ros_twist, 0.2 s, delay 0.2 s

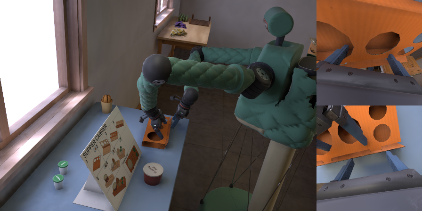R 469 255 60, 32 19 -93, 46 -89 -2, 90. L 488 333 34, -27 -46 -85, 44 -84 31, 109. Base. Camera -243 1596 972, 47 -75 -47, -82 -57 10

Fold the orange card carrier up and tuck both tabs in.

right_twist: {linear: {x: 0.017, y: 0.007, z: 0.004}, angular: {x: 0.05, y: -0.12, z: -0.01}}
right_gripper: {position: 0.090}
left_twist: {linear: {x: 0.000, y: 0.000, z: 0.000}, angular: {x: 0.00, y: 0.00, z: 0.00}}
left_gripper: {position: 0.110}
cmd_vel: {linear: {x: 0.000, y: 0.000}, angular: {z: 0.00}}
